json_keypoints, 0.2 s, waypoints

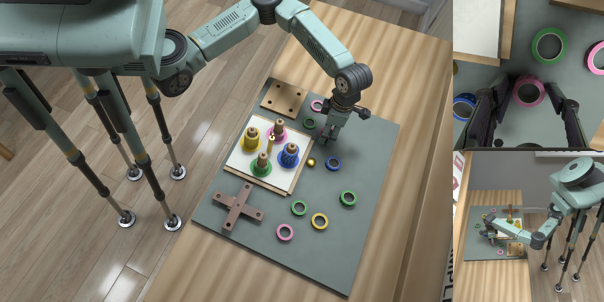R 720 -104 897, 0 0 -100, 26 97 0, 58. Base. Camera 419 -686 1819, -2 48 -88, 100 3 0
{"arm": {"points": [720.6, -103.6, 1017.0, 710.2, -142.0, 897.2, 730.3, -66.3, 896.8]}, "base": [0.0, 0.0, 0.000]}

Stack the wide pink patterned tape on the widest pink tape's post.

{"arm": {"points": [720.7, -103.6, 1017.2, 712.7, -132.8, 897.4, 727.9, -75.4, 897.1]}, "base": [0.2, 0.0, 0.000]}
